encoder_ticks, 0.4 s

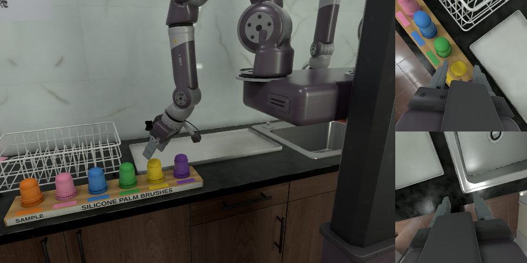R joints 6 14 43 118 4 -3 -3, 333 -216 199, 12 -2 -99, -10 -99 0, 56. L joints 43 12 83 88 0 -38 0, 305 419 127, 42 39 -82, 68 -73 0, 59. Torso joints 915. Base. Camera -492 554 451, 89 -32 -31, -34 -94 -2
2114,2208,2541,3396,2089,2013,2008,56,2542,2189,2993,3050,2044,1612,2049,59,915,0,0,2048

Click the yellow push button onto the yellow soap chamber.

2114,2209,2542,3395,2090,2012,2008,56,2543,2023,2858,3248,2030,1863,2063,76,915,0,0,2048
